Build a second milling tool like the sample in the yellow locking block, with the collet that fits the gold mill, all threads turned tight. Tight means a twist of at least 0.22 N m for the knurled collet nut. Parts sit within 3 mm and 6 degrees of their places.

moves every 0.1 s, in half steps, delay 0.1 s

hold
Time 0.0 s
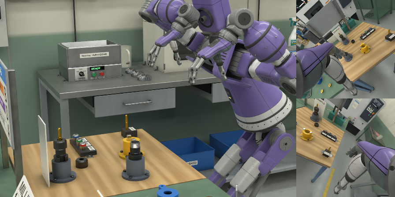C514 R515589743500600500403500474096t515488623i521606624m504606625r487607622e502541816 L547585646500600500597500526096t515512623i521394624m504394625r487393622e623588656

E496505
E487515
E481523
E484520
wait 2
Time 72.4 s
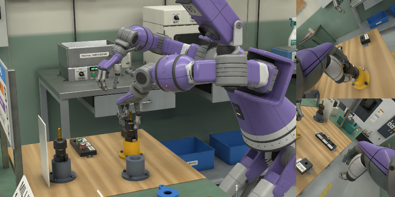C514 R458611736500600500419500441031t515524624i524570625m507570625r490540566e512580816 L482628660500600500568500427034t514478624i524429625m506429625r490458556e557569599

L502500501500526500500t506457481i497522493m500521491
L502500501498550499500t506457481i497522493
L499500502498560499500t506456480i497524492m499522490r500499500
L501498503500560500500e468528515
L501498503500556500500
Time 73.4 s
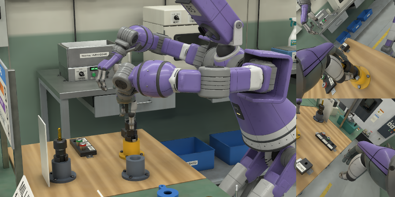C514 R458611736500600500419500441031t515524624i524570625m507570625r490540566e512580816 L481628659500600501501501400031t519477624i524429625m504431624r490457556e545578605

L504500502498526499500t498456480m502520492
L506498501500512500500
hold
L506500501t495456479m501519491
L506500501498506499500
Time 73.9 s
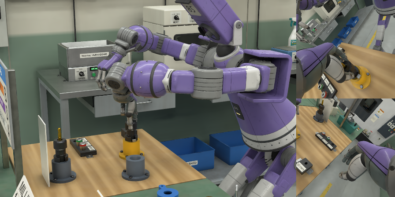C514 R458611737500600500419500441031t515524624i524570625m507570625r490540566e512580816 L481628660500600501483501401031t521477624i524430625m505431625r490457556e541579608

L506500501498526499500t494456479
L504500500498542499500
L504500500498536499500
Lt493456479
hold
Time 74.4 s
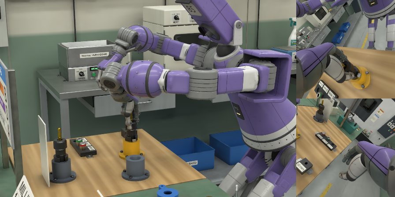C514 R458611737500600500419500441031t515524624i524570625m507570625r490540566e512580816 L481628660500600501465500406031t522477624i524430625m505431624r490457556e537581612

Lt490456480
Lt496465487i498518495m500515494
Lt496488498i499506499m500505499
Lt500501500i500499500m500499500
L503500499498502499500i501499500
L503496499t500501500i501498500m501498500
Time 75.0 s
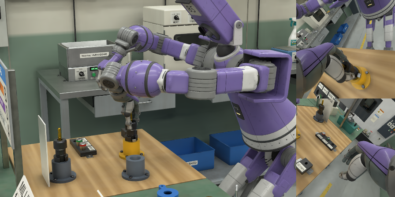C514 R458611737500600499419500441031t515524624i524570625m507570625r490540566e512580816 L482627660500600500463500407035t522479625i523429625m505430625r490457556e537581612

L500480500500492500500t500501500i500497500m500498500
L500458500500484500500t499505499i500494500m500494500r500501501e511470492
L500434500500476500500t495511499i500489500m500489500r500502505
L502418496500470500500t494510499m501490500r500503507
L509422487500464500500t495505500i500496500m501495500r500502506
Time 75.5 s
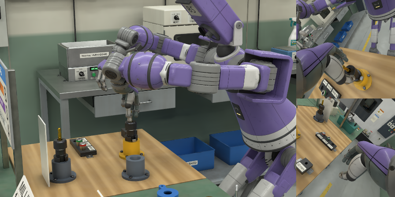C514 R458611737500600500419500441031t515524624i524570625m507570625r490540566e512580816 L482617660500600500475500403052t520487624i524419625m505421625r490458559e539576611

L519440471500464500500r500501505
L531460455500462500500t498499501e564478454
L540478442500462500500e578486447
L547486434500462500500t499499500e584490448
L548486432500462500500
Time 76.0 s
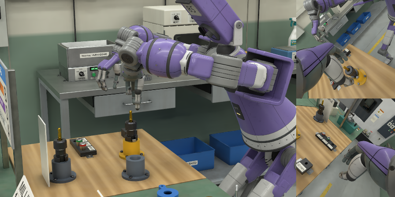C514 R458611737500600499419500441031t515524624i524570625m507570625r490540566e512580816 L489606650500600500508500400057t515489625i524417625m506418625r490460565e552569601

L548488432500464500500
L547488434500464500500
L538490447501470498500
L528492463501478498500
L515498479
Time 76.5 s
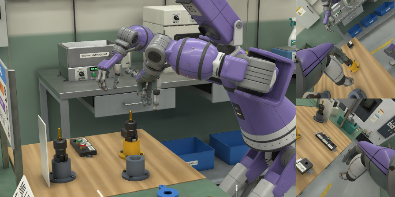C514 R458611737500600499419500441031t515524624i524570625m507570625r490540566e512580816 L500603633500600500539500408056t515489624i524417625m506418625r490460566e575570591

L506500492500496500500
L500500500
hold
hold
hold
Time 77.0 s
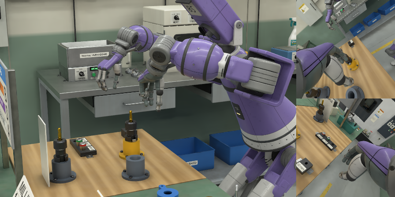C514 R458611737500600499419500441031t515524624i524570625m507570625r490540566e512580816 L501602633500600500541500409056t515489624i524417625m506418625r490460566e577571590

hold
hold
hold
hold
hold
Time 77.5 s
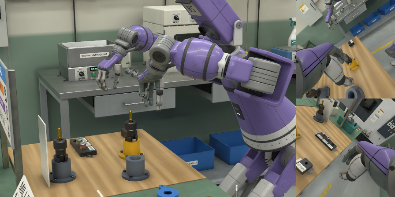C514 R458611737500600499419500441031t515524624i524570625m507570625r490540566e512580816 L501602633500600500541500409056t515489624i524417625m506418625r490460566e577571590

done
